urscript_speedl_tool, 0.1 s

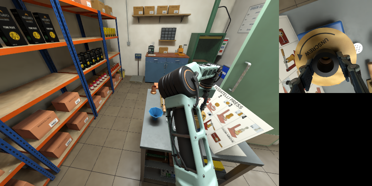R 386 448 476, 0 100 -1, -98 0 19, 53. Base. Head 12 33. Camera 1467, 0 55 84, 100 0 0

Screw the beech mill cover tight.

speedl(in_tool([0.000, 0.000, 0.000, 0.00, 0.00, 0.00]), a=5)
rq_move(121)
set_base([0.000, 0.000, 0.00])
set_head([0.00, 0.00])
